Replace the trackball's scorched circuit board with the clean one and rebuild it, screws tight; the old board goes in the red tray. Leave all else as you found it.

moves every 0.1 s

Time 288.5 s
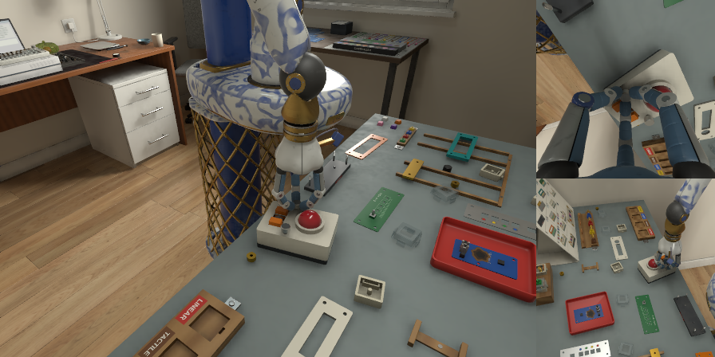C534 R515602381500600500493500400012t500486647i512507646m488507646e482468404

R500499500499561501500
R500500500500562500500
R500500500500562500500t500513494i486491492
R500500499500563501500e522494500
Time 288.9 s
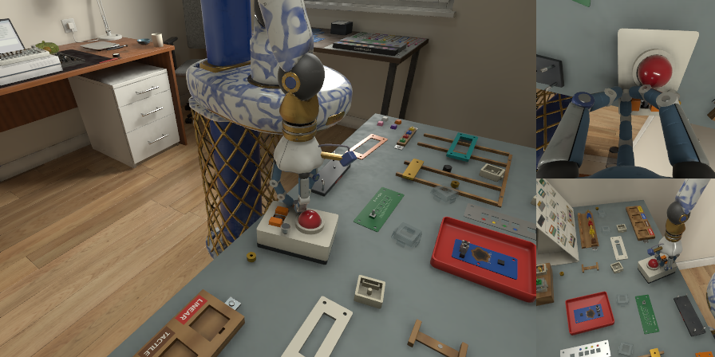C534 R515602381501600500418501443012t500486647i513507646m488507646e491465404

R501500499500562501500t500513493i485491491m514490491
R500499500500562501500
R500499500500561501500
R500500499500544501500
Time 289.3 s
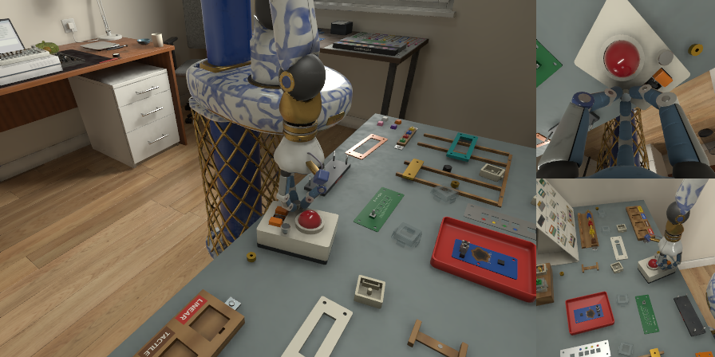C534 R515602381500600500404500527012t500486646i513507646m488507646e500462404

R500499499500519501500
hold
R500499500500500500500
Rt500512494i487491492m514491492
Rt500505498i494496497m506496497
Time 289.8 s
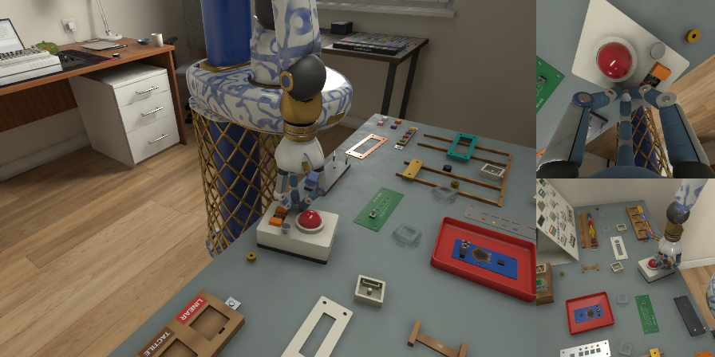C534 R515602381500600500407500536012t500486646i512507646m488507646e502462404

Rt500499500i500501500m499500500
Ri501501500
Rt500499500i501501500m499501500
Rt500498499i502501499m499501499
Rt500498499m498501499
Ri502501500
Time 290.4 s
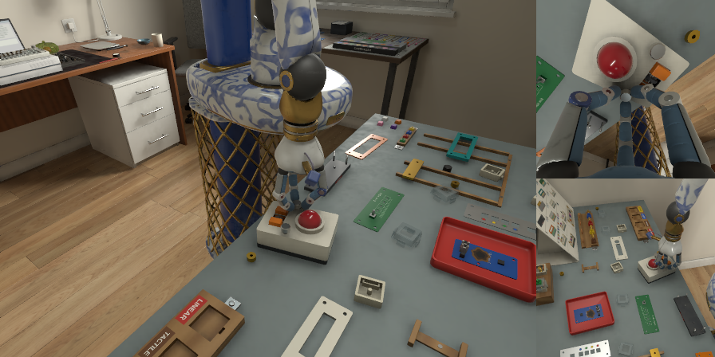C534 R515602381500600500407500536018t500483646i515509646m485508646e502462405

R500500500500499500500t500498500i501500500
R500499500500482500500m499501501
R500497500500458500500e484501502
R499497500500443499500i501500501
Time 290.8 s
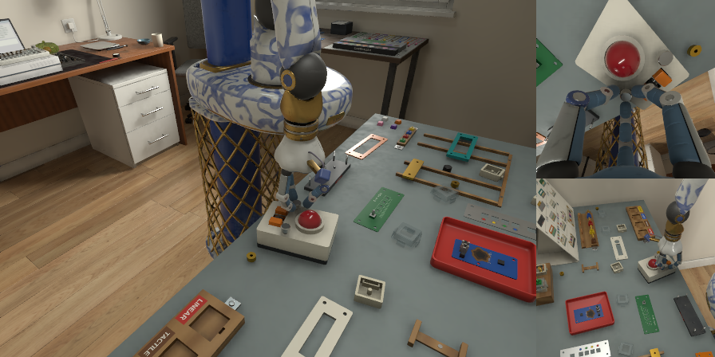C534 R515601381500600500400500508021t500481646i516509646m484509646e499462405

R499498500500439499500
R500500500501438499500
R501500500501439500500e476508498
R500500500500438499500
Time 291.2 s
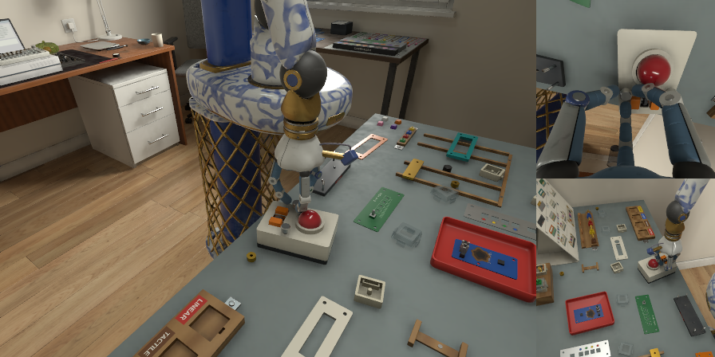C534 R515601381500600500431500427021t500481646i516510647m484510647e490464405

R500500500500438499500
R501501500501439499500e478510499
R501500500501438499500
R500500500500438499500e478511500
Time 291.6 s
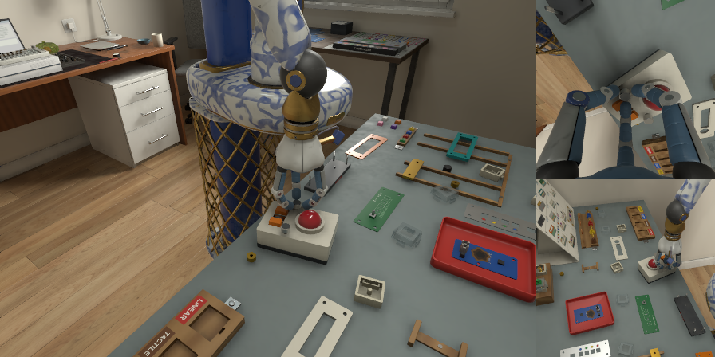C534 R515601381500600500503500400021t500481646i516509647m484510647e481468405

R501500501500438499500
R501500500500438499500e482510500
R500500500500438500500
R500500500500439500500e485510500
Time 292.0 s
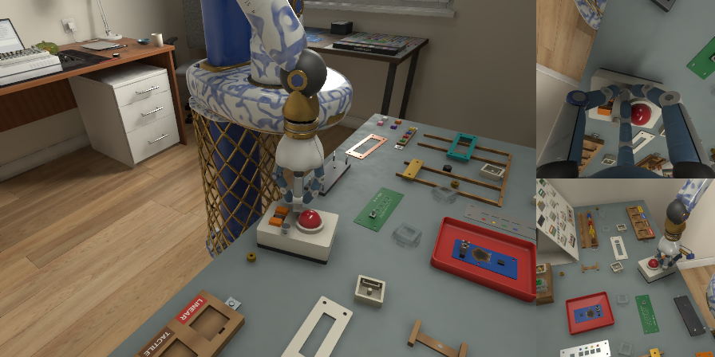C534 R515601381500600500587500450022t500481646i516509647m484510647e473472404

R500500500500438500500
R500500500501438499500e485510501
R501500500501438499500
R501501500500438499500e488511500
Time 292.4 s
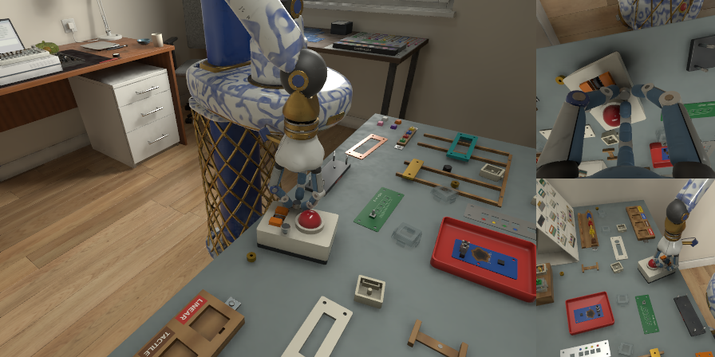C534 R515601381500600501593499537021t500481646i516509647m484509646e468476405

R500503500500439500500
R500503500500457500500
R500501500500480500500
hold
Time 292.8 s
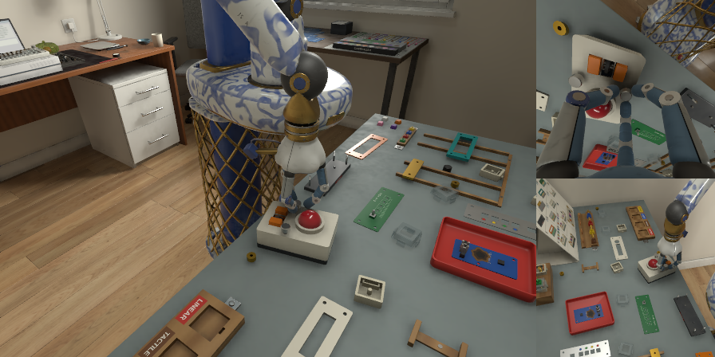C534 R515602381500600500555500583021t500481646i516509647m484509646e465479404

hold
Ri498499499m501500500
Rt500504500i495497499m504498500
R500500500i495498500
Rt500504500i496498500m504497500
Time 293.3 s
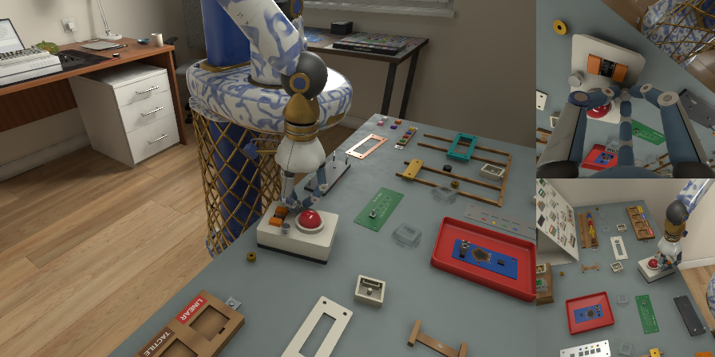C534 R515602381500600500554500584016t500483647i514508647m487508647e465479404

Rt500499500i501501500m504497500
Rm504497500
Rt500505498i493496497m505497497
Rt500510496i487492494m510494494
R500500500500501500500i488493495m509495494
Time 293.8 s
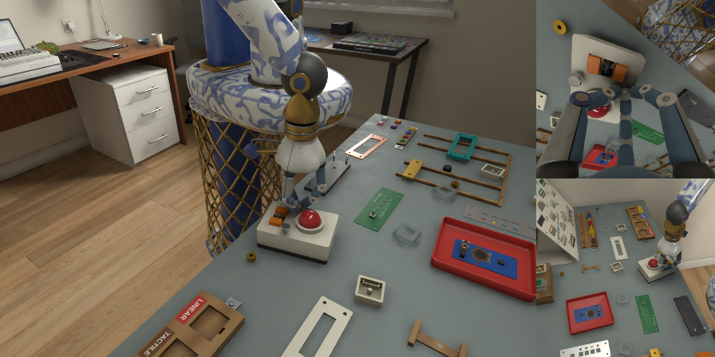C534 R515602381500600500554500584013t500484646i513508647m489507647e465479404

R500500500500518500500t500509496i488493493m510494493e500500500
R500500500500542500500
R500500500500557501500t500510496i488492493m510493494e508494499
R500500500499561501500t500511495i487491493m512493493
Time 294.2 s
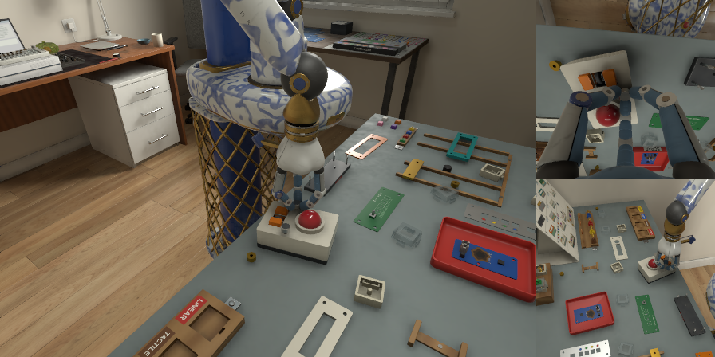C534 R515602381500600500588500548012t500484646i512508646m489506646e467477404

R499500500499562501500t500512494i485491491m514492491e509492500
R500500501500562500500t500513494i484490491m515491491
R500500501500563500500m514491491
R500500501500562500500e513492499
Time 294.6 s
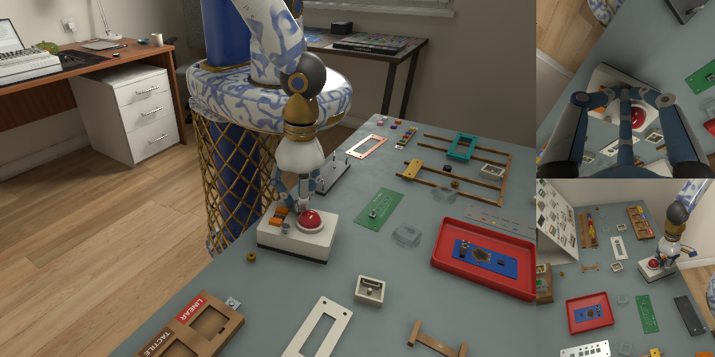C534 R515602381500600499592500461012t500484646i511508646m489506646e472473404

R500500501501562501500
R500500501501562500500e514493499
R500500501500562501500e515492500
R501500502500562501500i486488491
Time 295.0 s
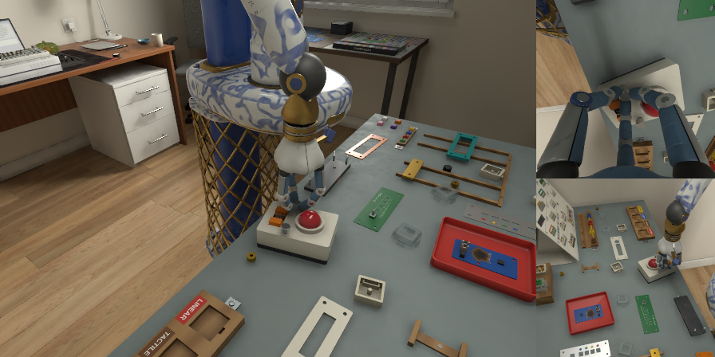C534 R514602381500600500526500404012t500485646i511508646m489506646e478470404

R501500501500562501500
R501500501500562500500e519491500
R501500501499562500500
R501500501500562501500e521492499
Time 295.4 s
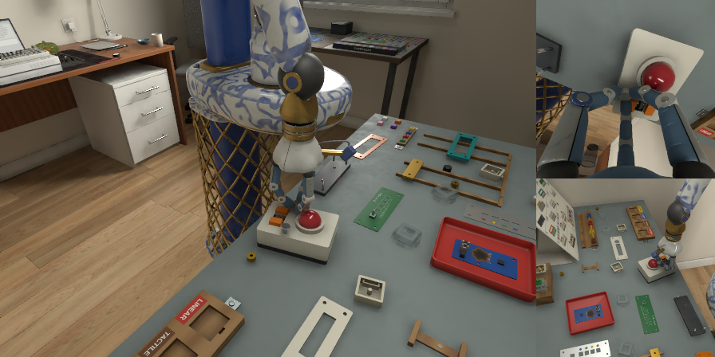C534 R514602381500600499432500427012t500485646i512508647m490507646e487466404

R501501500501562501500
R500500500500562501500e521495500
R501500500499562501500
R501500500500561501500
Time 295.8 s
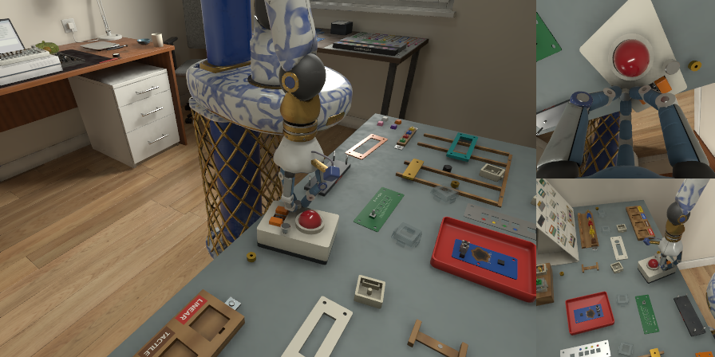C534 R515602382500600500400500508012t500485646i511508647m489507646e496463404

R500500499500544500500
R500500499500520500500
hold
Rt499513493i485488489
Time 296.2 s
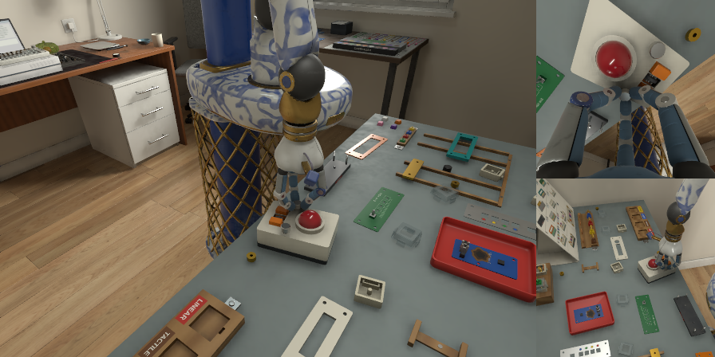C534 R515602382500600500407500536012t500485646i511508646m489506646e500463404

Rt499512494i486489491m513492492
Rt500505498i494495497m506496497
Rt500499500i500500501m500501500
Ri501500500m499501500
Rt500498500i502501500m499501500
Ri502501499m499501499
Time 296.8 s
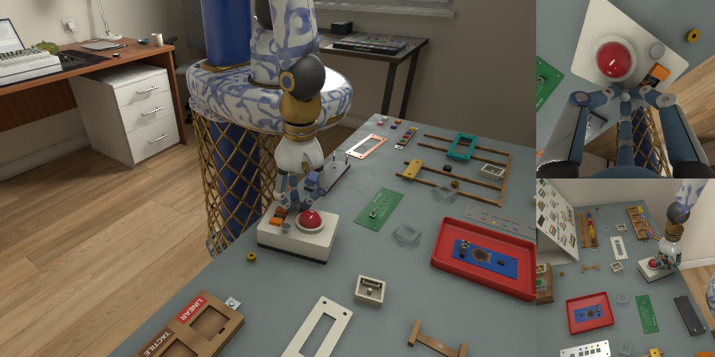C534 R515602381500600500407500536015t500483647i512509647m487508647e500463404

Rt500498500i503501500m499501500
Rm499501500
R500500500500499500500t500500499i501500500m499500500
R500499500500482500500t500501500
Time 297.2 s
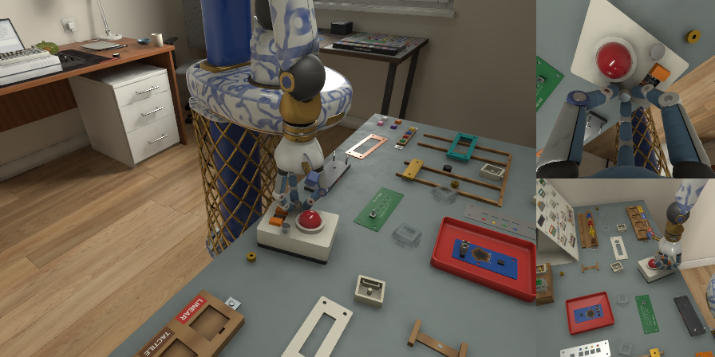C534 R515602381500600500406500535020t500481647i515510647m486509647e500463404

R500497500500458500500i501501500m499500500
R500496500500443500500t500500501i502500500m499501500
R500498500500438499500t500499500m498501500
R501500500501438499500e476507499
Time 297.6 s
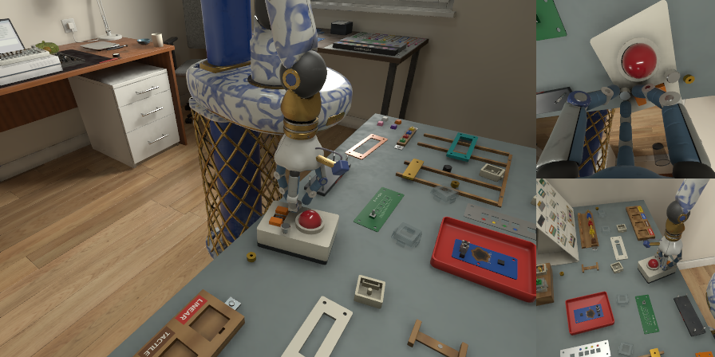C534 R515601381500600500407500464021t500481647i516510647m485509646e494463405

R501500500501438499500
R500500500500439499500e476508499
R501500500500438499500
R501500500500439500500e478510499
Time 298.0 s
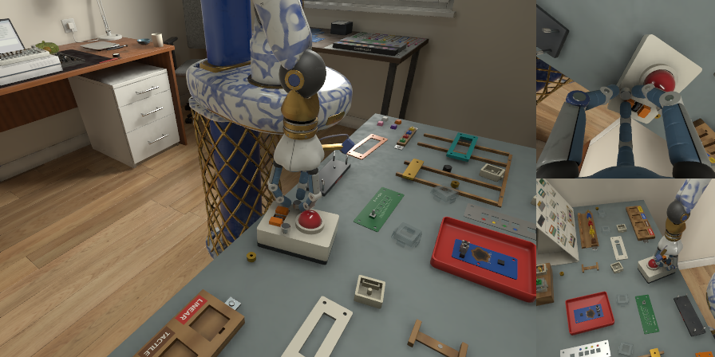C534 R515601381500600500471500404022t500481647i516510647m483509646e484466404

R500500500501439500500
R500500500501438499500
R501500500500438499500e482510500
R501500501500438499500
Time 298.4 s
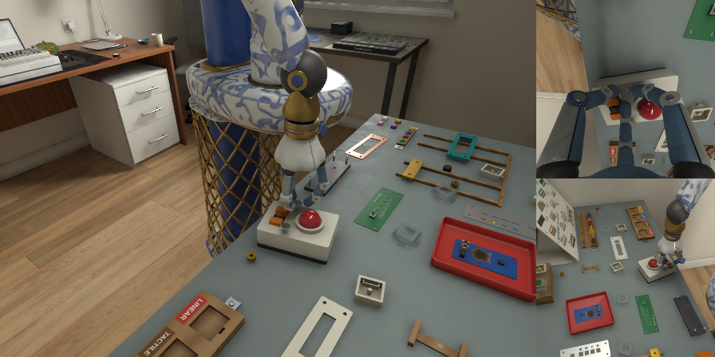C534 R515601381500600500557500418022t500481647i516510647m483510646e476471404

R500500500500439500500e485510501
R500500500500439500500
R500500500500439499500e486510501
R501500500501438499500
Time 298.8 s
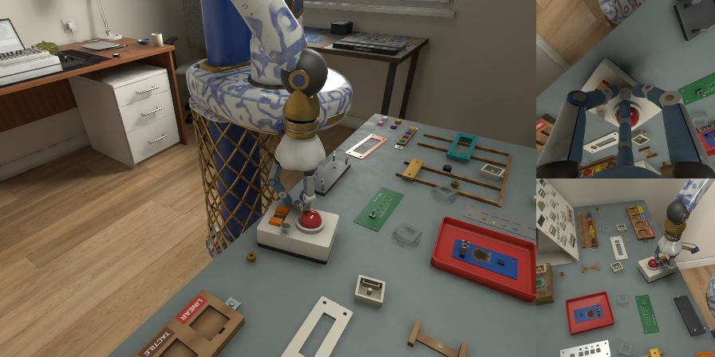C534 R515601381500600500600500492021t500481647i516510647m484508646e470474405

R501501500501438500500e488510499
R501501500500438500500
R500502500500439499500e490510499
R500503500500456499500
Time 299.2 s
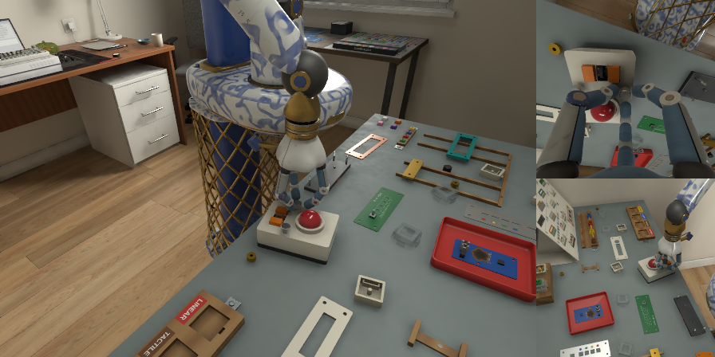C534 R515601381500600500568500573022t500481647i516510647m484509646e465479404

R500502500500480500500
hold
hold
Rt500501500i499499500m501500500
Rt500505500i496497500m504498500
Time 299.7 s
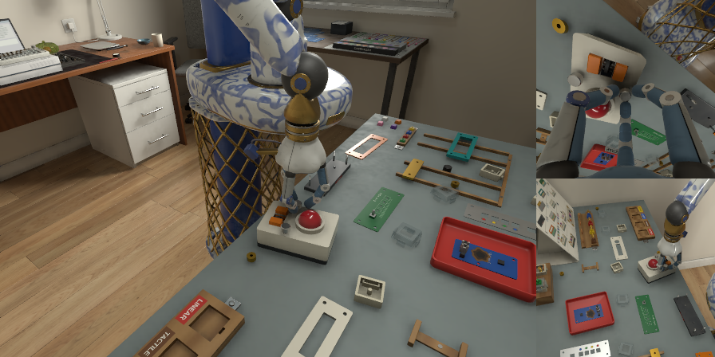C534 R515602381500600500554500584022t500481647i516510647m484509646e465480404

hold
Rt500505500i495497500m504498500
Rt500499499i500500499m504498500
Rt500499499i500500499m504498500
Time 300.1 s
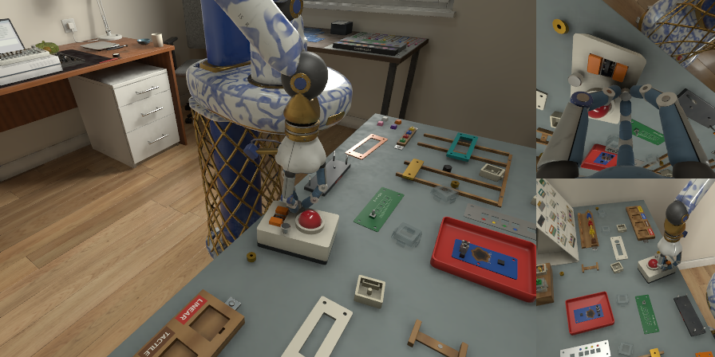C534 R515602381500600500554500584016t500483647i514508647m488507647e465479404

Rt500503499i497498499m501499500
Rt500508498i491495497m505497497
Rt500512496i487492494m509495494
Rt500511495i487492493m511494493
R500500500500501500500
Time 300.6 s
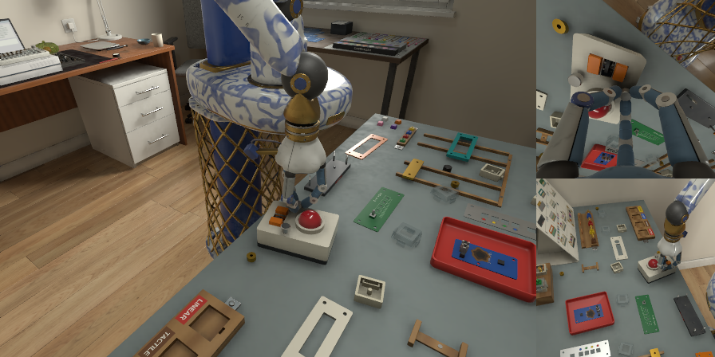C534 R515602381500600500554500584012t500485647i513508647m489506646e465480404

R500499500500518500500
R500499500500542500500e505496500
R500500500500557501500i487492492
R500500501500562501500t500512494i485491491m511492493e509493500
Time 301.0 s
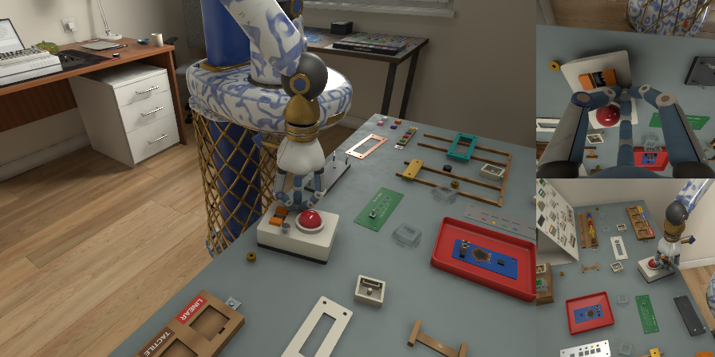C534 R515602381500600500588500547012t500485647i513507647m489507646e467478404

R500499501500562501500t500513493i484490490m513491491
R500499501500562500500t500514493i483490490m514491491e509492500
R500500501500562501500
R500500501500562501500i482492490m512489491e512493499
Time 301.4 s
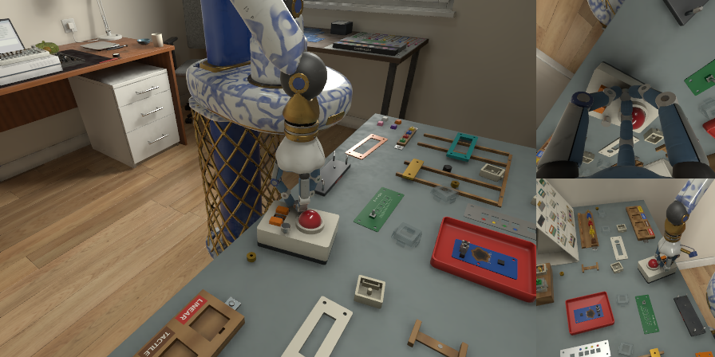C534 R515602381500600500587500451012t500485647i513506647m490508646e472474404

R500500501500563501500
R500500501500562500500e513492500
R500500500500562500500i483491490m514489490
R500500500500562500500e516492499
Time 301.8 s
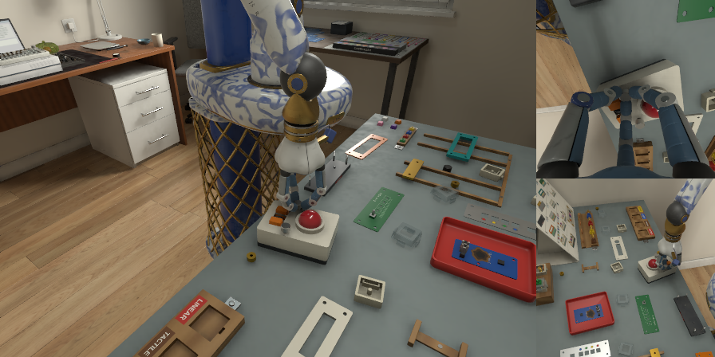C534 R515602381500600500515500401012t500485646i512507647m489507646e478470404

R500500500500562501500
R500500500500562501500e518492500
R501500500500562501500
R500500500500562500500
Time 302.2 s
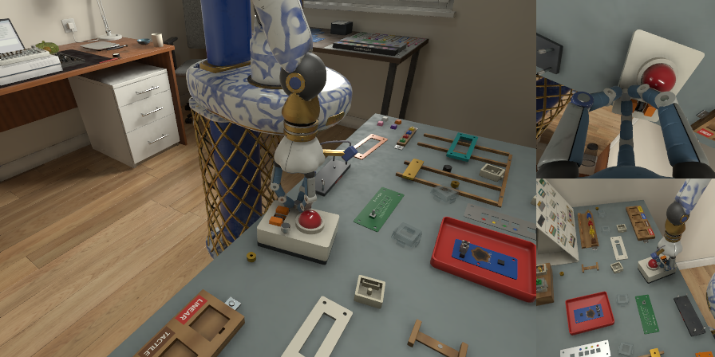C534 R515602381500600500432500427012t500485646i513505647m489508646e486467404

R500500500500562501500i482494490m514487490e521493499
R500500500500562501500
R500500500500562501500
R500500500500561501500
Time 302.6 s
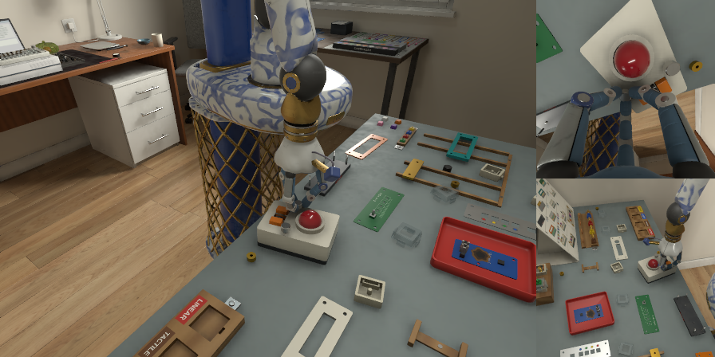C534 R515602382500600500400500508012t500485646i512507647m489507646e495464404

R500500499500544501500e522496501
R500500499500519500500
R500500499500504500500
hold
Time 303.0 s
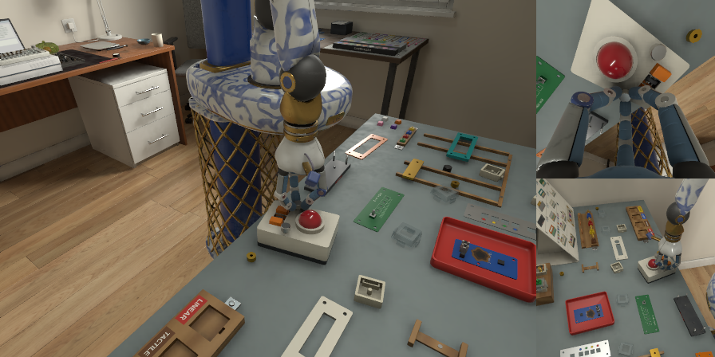C534 R515602381500600500407500536012t500485646i511507646m488507646e500463404

Rt500512494i486492492m514489491
Rt500505498i494496497m507495497
Rt500499500i501500500m501500500
Rt500499500m499500500
Rt500498500i501501500m499501500
R500500500i502501499m499501499
Rt500497500i503501500m498501499
Rt500499500i502501500
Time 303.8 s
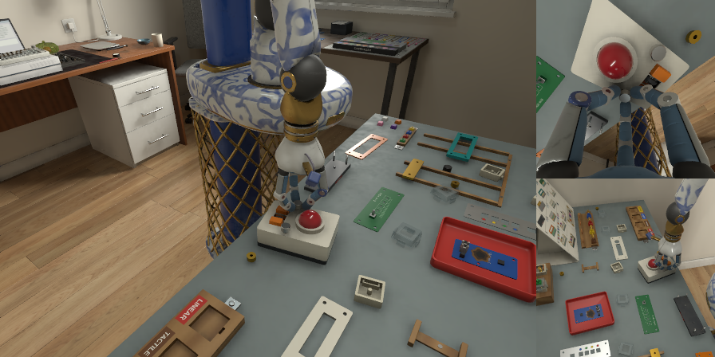C534 R515602381500600500407500536018t500482647i514509646m485508646e500463404

R500500500500499500500
R500499500500482500500i502501500
R500497500500458500500
R500496500500443499500t500499500
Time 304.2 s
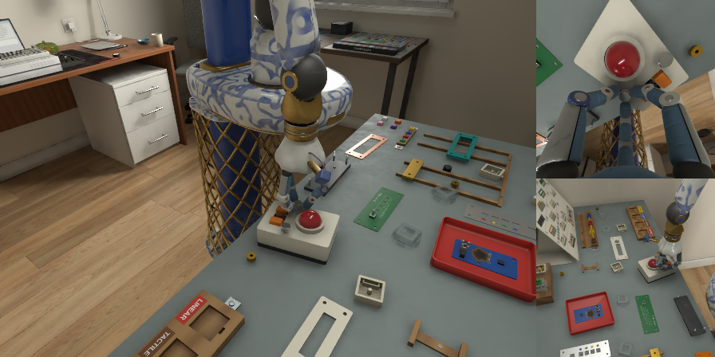C534 R515602381500600500400500507021t500482647i516510646m484509646e498463404

R500498500501439499500i501500500e476505500
R500500500501439499500m500501500e475507499
R500500500500438499500e475508499
R500500500500438499500
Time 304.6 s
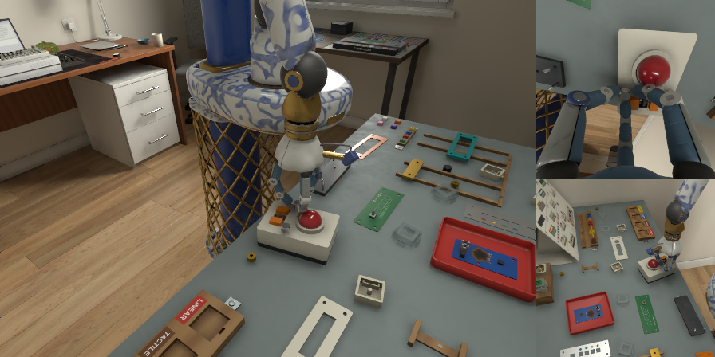C534 R515601381500600500432500427021t500481647i515511646m484509646e489465404

R501500500500438499500e478509499
R501501500500439500500i502499501
R500500501500439500500e480510500
R501500501501438499500
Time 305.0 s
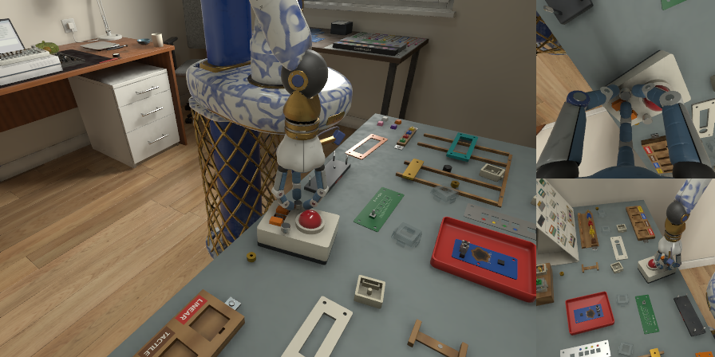C534 R515601381500600500515500401022t500481647i517509647m484510646e480468404

R500500500501439499500
R500500500500438499500e483510501
R501500500500438500500
R500500500500438500500e485511500
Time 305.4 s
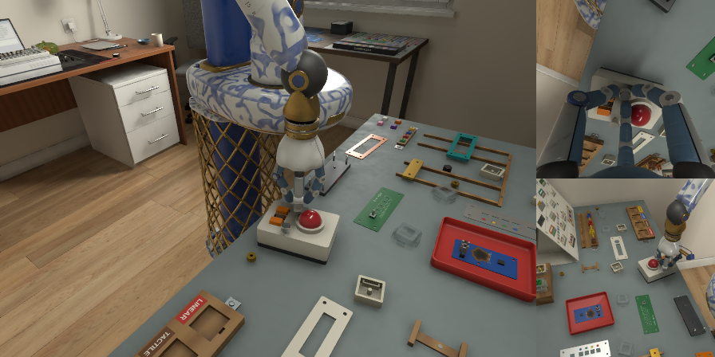C534 R515601382500600500587500450022t500481647i517509647m484510646e473473404

R501500500500438500500
R501500500501438499500m499501501e486510500
R501500500501438499500
R500501500500439499500e489510500
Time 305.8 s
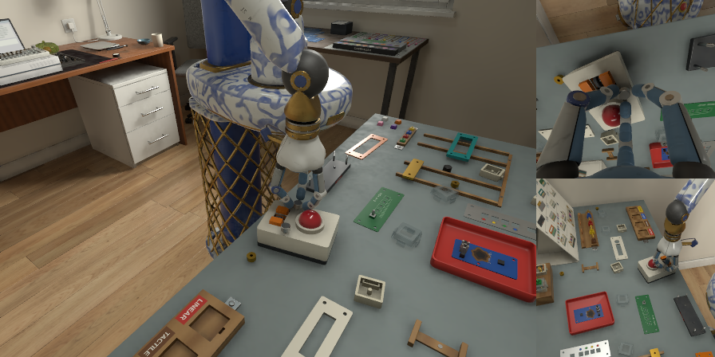C534 R516601381500600500597500526022t500481647i517509647m484509646e467477404

R500503500500439500500
R501503500500456500500
R501501500500480500500e496505500
R500500501
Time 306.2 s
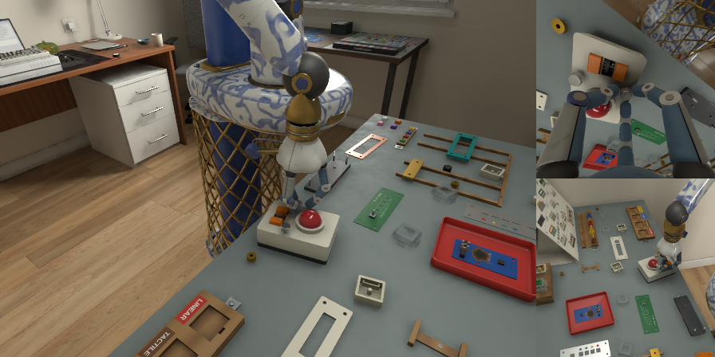C534 R516602381500600500554500584022t500481647i517509647m483509647e465480404

hold
Rt500502500i498499500m501499500
R500500500500500500500t500505500i495498500m505497500
Rt500505500i495497500
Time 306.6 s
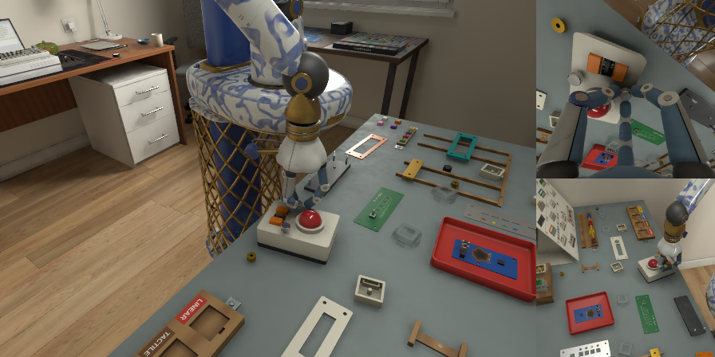C534 R516602381500600500554500584017t500483647i515508647m485508647e465480404

Rt500501500i495497500m505497500
R500500500i499500499m505497499
Rm503499500
Rt500507497i492496496m506497497
Rt500512495i486492493m511494493
R500500500500501500500i485491493m511493493
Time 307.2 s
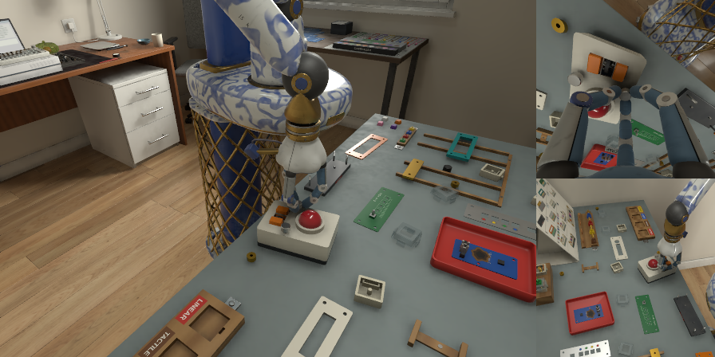C534 R515602381500600500554500584013t500484647i513508647m489506647e465480404

R500500500500518500500
R500500500500542500500i487491493
R500500500500557501500t500511495m511493493e508493499
R500500500500561501500t500512494i485490491m513493492
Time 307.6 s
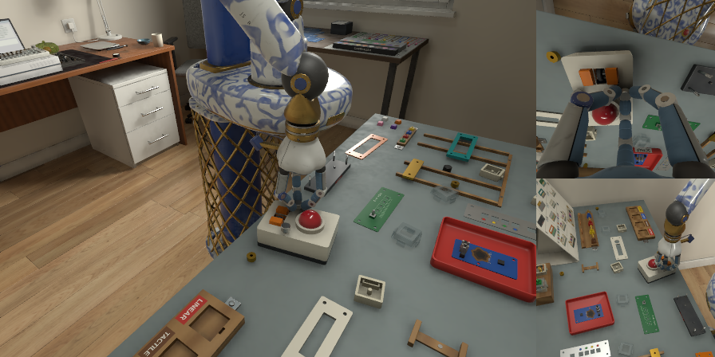C534 R516602381500600500588500548012t500484647i512507647m489506647e467478404

R500500500500562501500t500514493i484490490m515492490e509493499
R500500501500562501500i483489489m516491490
R499500501500563500500e511492500
R500501501500562500500m513488490e511493499
